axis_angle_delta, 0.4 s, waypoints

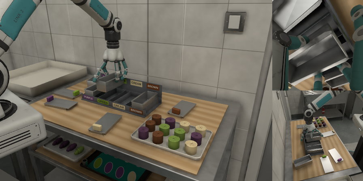R 634 178 124, -5 -2 -100, 21 -98 1, 59, tips 0 -38 146, 90 -29 145, 22 31 147, -21 31 146, -104 -33 136. Base. Camera -31 -641 492, 65 65 -39, 70 -71 -2

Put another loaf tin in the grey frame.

position: 1.1 0.3 -3.7; rotation: -0.39 0.92 -0.09 4.3; gripper: 4.5; thumb: 0.0 1.6 -0.6; index: 0.0 0.0 0.0; middle: -0.6 -1.5 -0.5; ring: 0.3 -1.3 -0.4; little: 0.6 0.2 0.4
base: 0.0 0.0 0.0
